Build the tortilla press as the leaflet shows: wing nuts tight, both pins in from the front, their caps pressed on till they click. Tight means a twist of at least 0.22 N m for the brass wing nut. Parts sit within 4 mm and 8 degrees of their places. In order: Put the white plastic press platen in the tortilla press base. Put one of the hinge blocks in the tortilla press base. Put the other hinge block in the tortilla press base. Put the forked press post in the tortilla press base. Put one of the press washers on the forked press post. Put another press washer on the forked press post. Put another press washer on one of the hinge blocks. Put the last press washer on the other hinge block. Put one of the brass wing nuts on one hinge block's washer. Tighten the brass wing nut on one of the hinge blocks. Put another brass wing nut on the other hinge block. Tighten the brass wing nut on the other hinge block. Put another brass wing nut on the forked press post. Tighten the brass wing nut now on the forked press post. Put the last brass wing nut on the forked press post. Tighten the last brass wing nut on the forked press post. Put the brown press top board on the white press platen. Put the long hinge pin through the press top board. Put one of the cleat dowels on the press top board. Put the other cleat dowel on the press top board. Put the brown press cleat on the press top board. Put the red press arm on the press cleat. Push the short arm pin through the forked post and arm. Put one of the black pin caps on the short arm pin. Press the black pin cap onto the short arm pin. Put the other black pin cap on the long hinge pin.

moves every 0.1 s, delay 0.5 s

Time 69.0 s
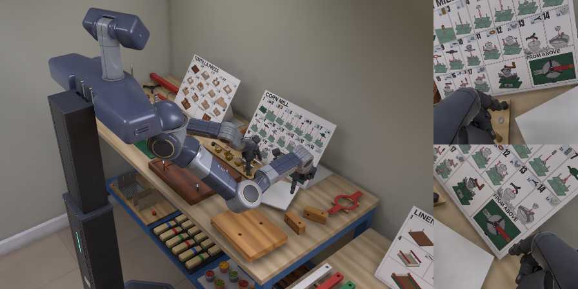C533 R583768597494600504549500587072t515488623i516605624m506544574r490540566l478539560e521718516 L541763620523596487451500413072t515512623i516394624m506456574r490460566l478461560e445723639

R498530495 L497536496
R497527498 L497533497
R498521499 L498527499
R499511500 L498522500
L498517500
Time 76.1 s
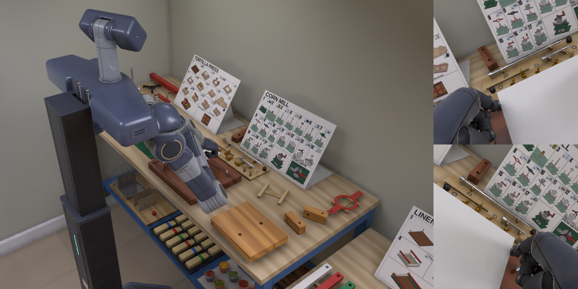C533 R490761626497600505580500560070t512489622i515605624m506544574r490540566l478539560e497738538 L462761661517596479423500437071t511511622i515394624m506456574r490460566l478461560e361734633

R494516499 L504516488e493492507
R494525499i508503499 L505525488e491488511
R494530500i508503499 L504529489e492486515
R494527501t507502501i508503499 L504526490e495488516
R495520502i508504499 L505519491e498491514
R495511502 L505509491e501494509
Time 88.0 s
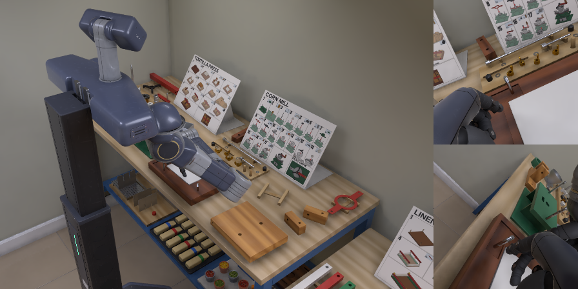C533 R460770625510599508438500578089t515488623i522604625m505579623r490540566l478539560e515724537 L459771660518596479424500435071t515513623i515397625m506456574r490460566l478461560e351716648

R523493485500510500500t500513501i500484501m500489500
R534493479500515501500t500513500i500487500m500487500e504501464
R542494474499518501500t500512500i500494500m500487500
R545495473499519501500t500511500i500495500m500488500
R544496473499518501500t500506500i500495500m500495500
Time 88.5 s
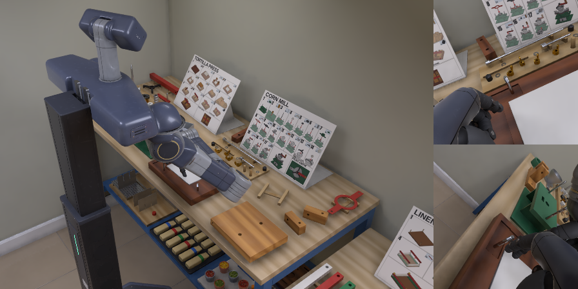C533 R461770624511599508439500579096t515490624i524601625m506602625r490540566l478539560e516724535 L459771660518596479424500435071t515513623i515397625m506456574r490460566l478461560e351716648

R544497473499518501500t500501500i500499500m500500501
R545497473499519501500t500508500i500495500m500497500r500500499l501500499
R545498473499519502500t500502500i500499500m500499500r500501500l501500500
R545498473500519501500t500506500i500496500m500496499l500500499e491492467
R544499473500519501500t500498500i500501500m500501500r500500501l500500501e490492471
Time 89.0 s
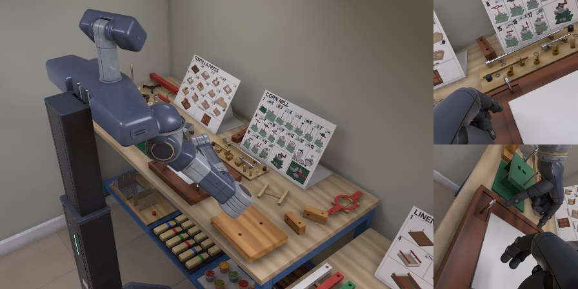C533 R481767612510599505466499594059t515510624i524585625m506583625r490540566l478539560e515725512 L460771660518596479424500435071t515513623i515397625m506456574r490460566l478461560e351716648

R545499474500518501500m500501500e488495475
R545500474500518501500i500501500e488496479
R545500473500519501500
R544500473500519502500
R544500473500519502500
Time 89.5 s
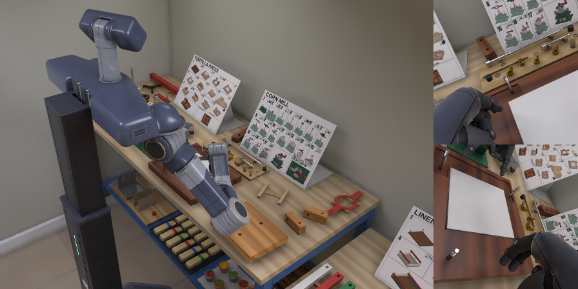C533 R506766597509600501501499600050t515515624i524580625m506580625r490541566l479539559e509721492 L460771660518596479424500435071t515513623i515397625m506456574r490460566l478461560e351716649

R545501473500519501500
R545502473500519501500
R544502473501518501500
R544502473501518500500e499499498
R544503473500519500500e502499500
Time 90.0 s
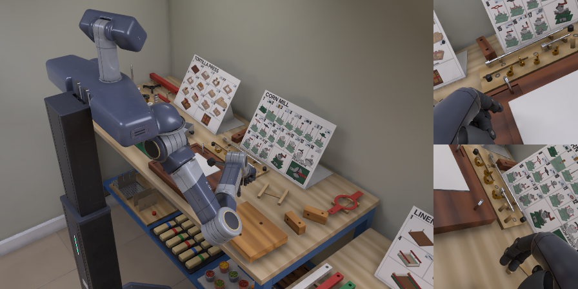C533 R531766583505600499535500593054t515513624i524581625m506582625r490540566l479539560e502720482 L460771660518596479424500435071t515513623i515397625m506456574r490460566l478461560e351716649

R544503474501519501500e503500503
R544505474501519501500e504500505
R542507475501518500500e505500506
R534507479501515500500e505501506
R524506484500511500500e504501505
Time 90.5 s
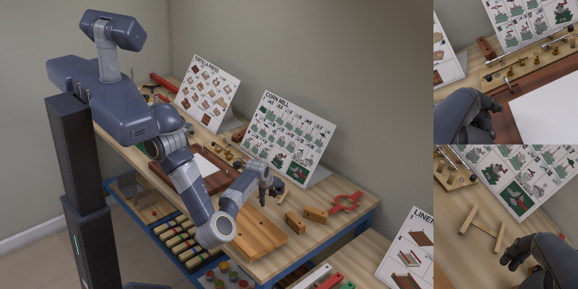C533 R555767568502600499566500575054t515513624i524581625m506582625r490540566l479539560e501720480 L460771660518596479424500435071t515513623i515397625m506456574r490460566l478461560e351716649

R512503492500506499500e503501503
hold
hold
hold
hold
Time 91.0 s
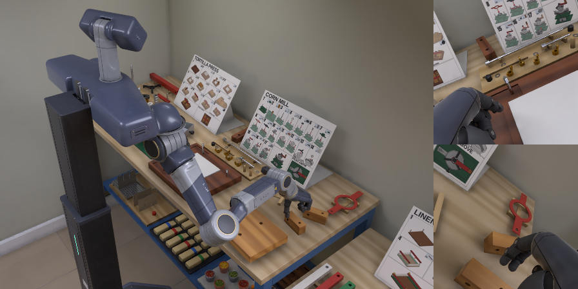C533 R577771555499600500586501551054t515513624i524581625m506582625r490540566l479539560e503720483 L460771660518596479424500435071t515513623i515397625m506456574r490460566l478461560e351716648

hold
R499500500
R498500501
hold
R499499500
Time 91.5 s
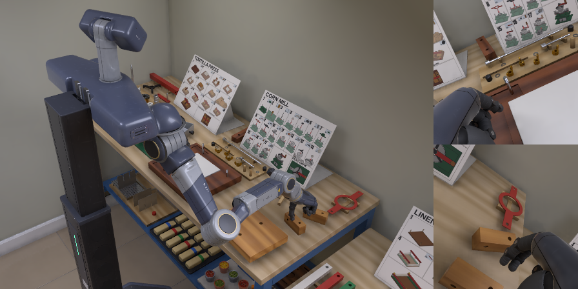C533 R579771554500600500588500548054t515513624i524581625m506582625r490540566l479539560e503720483 L460771660518596479424500435071t515513623i515397625m506456574r490460566l478461560e351716648

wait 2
R500514500500499500500
R500527500
R499530500
R499525500
R499514499
R499504499
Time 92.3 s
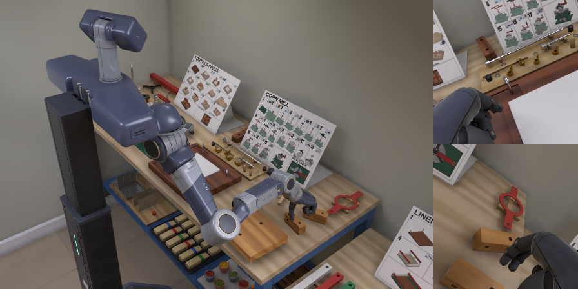C533 R579772555500600500588500548054t515513624i524581625m506582625r490540566l479539560e503721484 L460771660518596479424500435071t515513623i515397625m506456574r490460566l478461560e351716649

hold
hold
Rt500504500i500496500m500496500
Rt500505500i500495500m500495500
Rt500505500i500495500m500495500
